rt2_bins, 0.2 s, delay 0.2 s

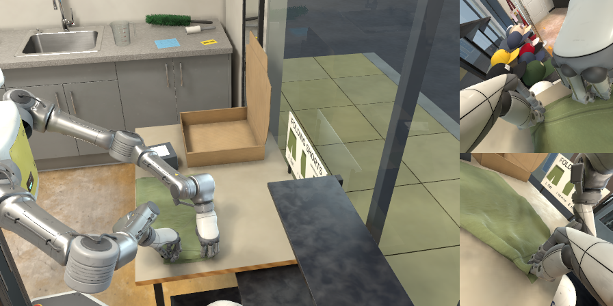R 522 -203 22, 6 2 -100, 94 34 6, 0, tips 17 44 134, 25 53 135, 9 57 135, -11 52 131. L 643 -227 23, 0 4 -100, -3 100 4, 0, tips 17 -42 135, 26 -54 136, 5 -51 135, -11 -52 131. Base. Camera 475 -1244 1139, 20 80 -57, 97 -24 0

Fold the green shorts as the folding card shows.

0 129 132 140 126 131 128 255 128 128 128 128 128 128 128 128 128 128 128 128 128 133 139 123 128 128 255 128 128 128 128 128 128 128 128 128 128 128 128 128 128 128
